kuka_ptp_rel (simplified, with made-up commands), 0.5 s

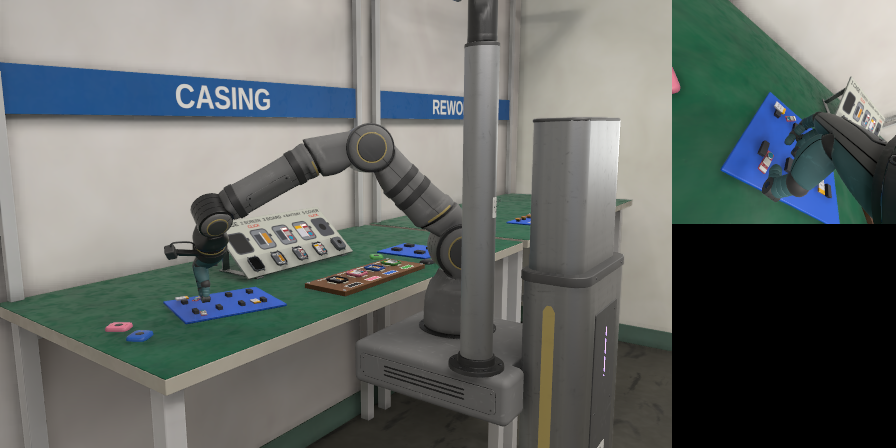R joints -43 35 6 83 -46 63 101, 473 301 33, 0 0 -100, 86 -51 0, 21, tips 14 16 91, 13 62 92, 6 36 62. Torso joints 418. Base. Camera -472 998 364, 64 -76 -15, -77 -64 -2

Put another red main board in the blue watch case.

PTP_REL {A1 -0.64, A2 2.00, A3 -0.62, A4 1.24, A5 -1.07, A6 -2.33, A7 2.61}
GRIP(20.5)
